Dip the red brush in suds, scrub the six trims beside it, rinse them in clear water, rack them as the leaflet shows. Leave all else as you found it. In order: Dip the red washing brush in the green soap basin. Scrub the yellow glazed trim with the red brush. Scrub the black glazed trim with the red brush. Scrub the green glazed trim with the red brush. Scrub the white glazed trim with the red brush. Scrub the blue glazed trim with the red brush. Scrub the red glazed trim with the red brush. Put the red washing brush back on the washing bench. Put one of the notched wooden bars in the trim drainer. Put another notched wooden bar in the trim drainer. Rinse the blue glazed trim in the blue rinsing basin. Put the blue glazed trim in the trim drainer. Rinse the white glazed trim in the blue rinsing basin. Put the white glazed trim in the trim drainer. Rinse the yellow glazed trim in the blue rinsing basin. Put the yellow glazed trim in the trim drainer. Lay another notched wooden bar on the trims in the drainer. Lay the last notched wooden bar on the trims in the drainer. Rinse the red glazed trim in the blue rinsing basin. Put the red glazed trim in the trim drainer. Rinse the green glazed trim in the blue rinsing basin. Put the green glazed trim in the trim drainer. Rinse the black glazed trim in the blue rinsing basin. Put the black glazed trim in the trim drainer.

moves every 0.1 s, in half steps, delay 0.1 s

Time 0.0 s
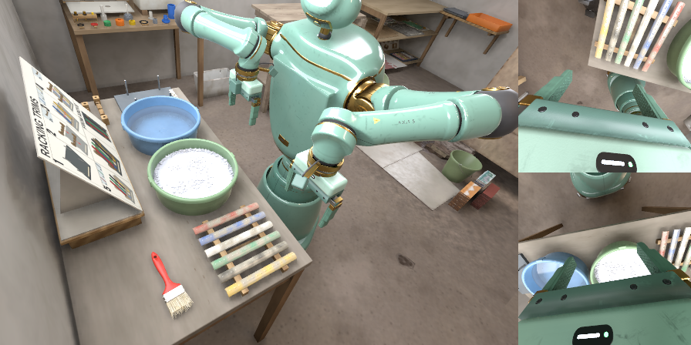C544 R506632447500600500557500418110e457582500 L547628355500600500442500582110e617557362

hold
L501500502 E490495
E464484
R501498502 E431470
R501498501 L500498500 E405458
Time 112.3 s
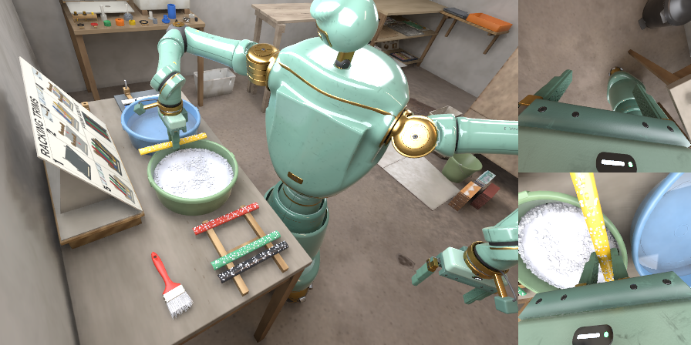C544 R451657438501600500447501585023e452598507 L629650319499600500405499530110e679565362

R455498598
R457500598
R459500600e564476566
R461502597e563482559
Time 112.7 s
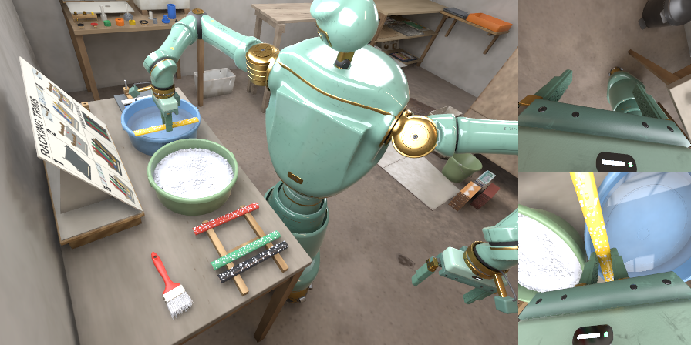C544 R443657457501600500447500585023e465592524 L629650319499600500405499530110e679565362

R468522582
R475546563
R486570534
R494582513500500502500
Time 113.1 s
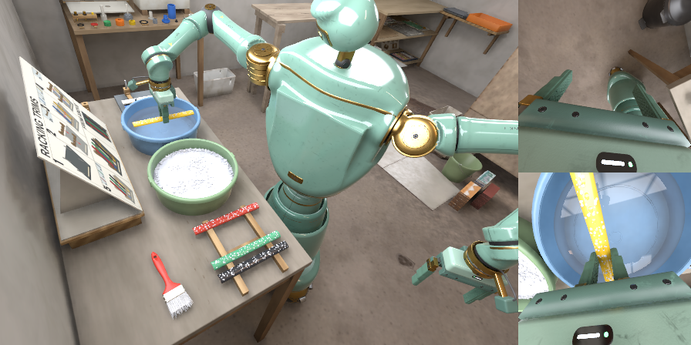C544 R437666470501600500447500585023e472590529 L630650319499600500405499530110e679565362

R489570514
R483550530e500512500
R477526541
R478508537
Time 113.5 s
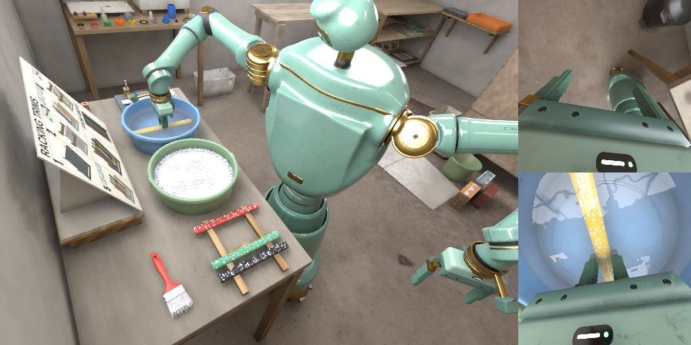C544 R434678476500600500447500585023e471592529 L629650319500600500405500530110e679565362

R495500507
R517498474
R525498460
R522500465
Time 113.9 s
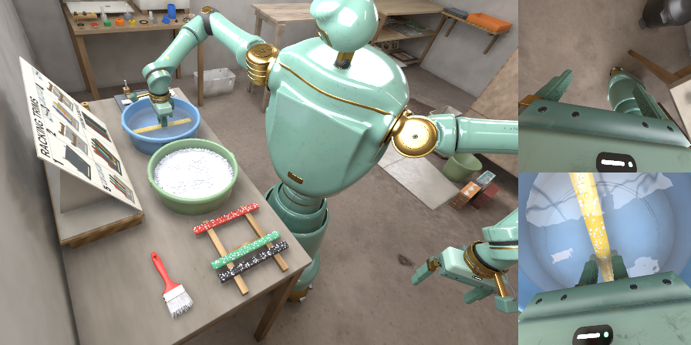C544 R435678473500600500447500585023e470592528 L630650319500600500405500530110e679565362

R505500497
R485500528
R475500540
R475500538
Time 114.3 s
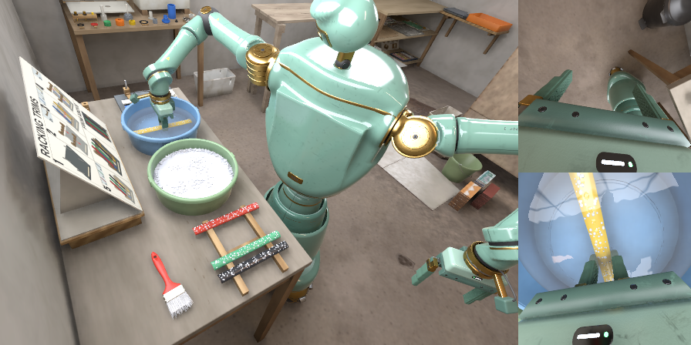C544 R434678476500600500447500585023e471591529 L629650319500600500405500530110e679565362

R486498524
hold
hold
hold
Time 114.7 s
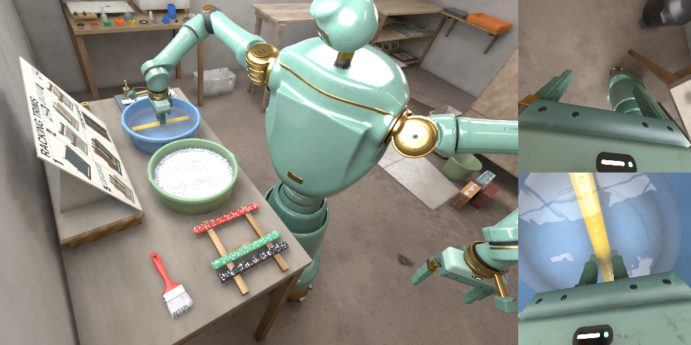C544 R432678479500600500447500585023e472591530 L630650319500600500405500530110e679565362

R511500482
R522500463
R525500458e486512489
R520498465
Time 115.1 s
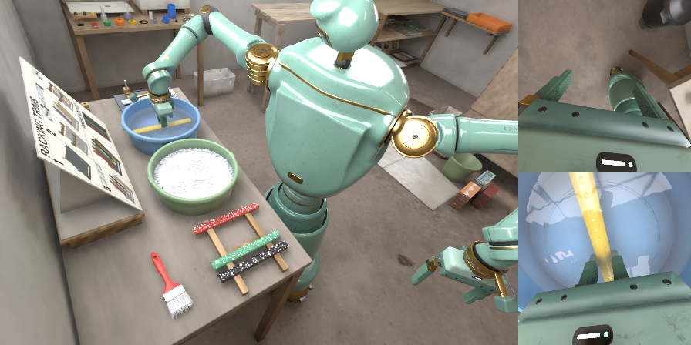C544 R435678473500600500447500585023e470592528 L630650319500600500405500530110e679565362

R503490494
R486482522
R488470522
R496462510
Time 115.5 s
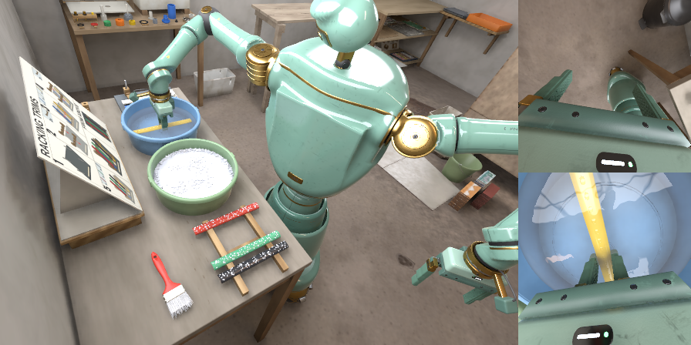C544 R435674474500600500447500585023e472591529 L629650319500600500405500530110e679565362

R500468502
R500478500
R500484500
R500484500
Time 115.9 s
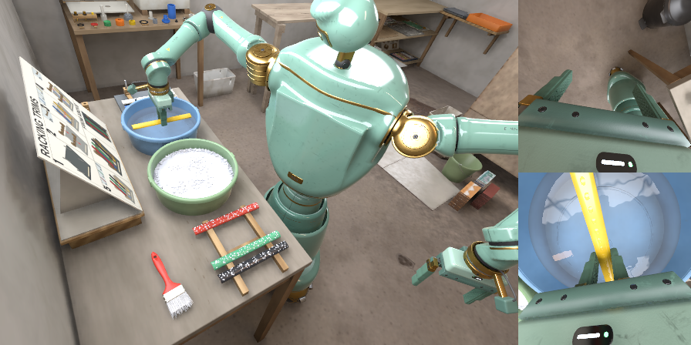C544 R434669475500600500447500585023e473590530 L629650319500600500405500530110e679565362

R500484500
R502484500
R500484500
R500484500
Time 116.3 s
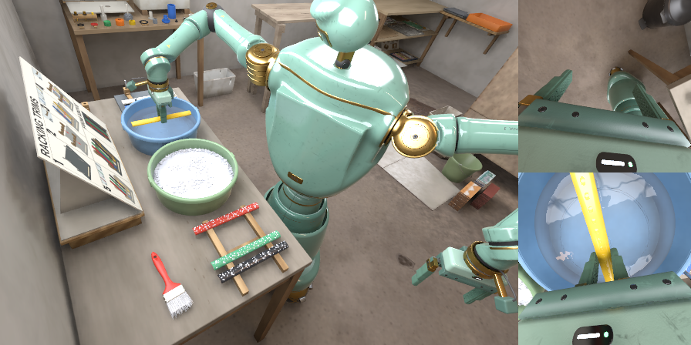C544 R434665475500600500447500585023e474589531 L629650319500600500405500530110e679565362

R500484502
R500484500
R500484500e505504505
R500484500
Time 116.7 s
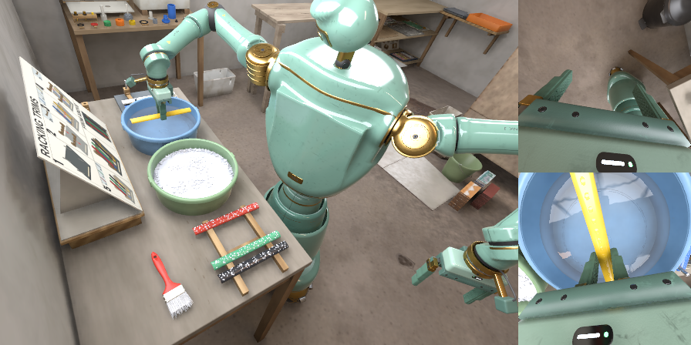C544 R434662474500600500447500585023e475589531 L630650319500600500405500530110e679565362

R500484502
R500484502
R494480511
R483480526
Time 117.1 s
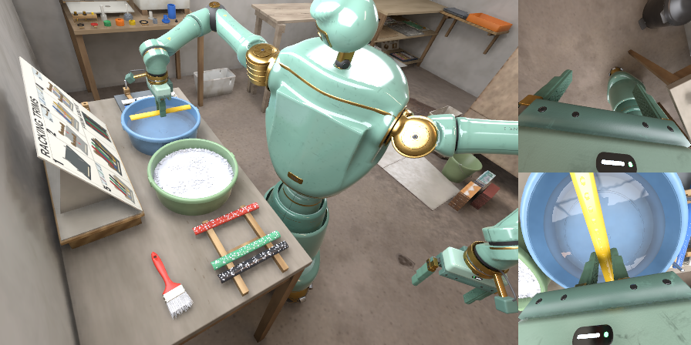C544 R434659475500600500447500585023e476588532 L629650319500600500405500530110e679565362

R465486553
R448496578
R438500591e513498508
R438502591e507502505
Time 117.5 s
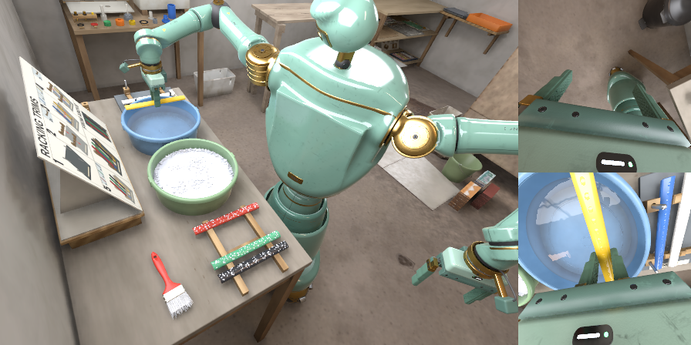C544 R424657490501600500447501585023e479587534 L629650319499600500405499530110e679565362

R438502591
R438500593
R438500593
R438502593e476508486
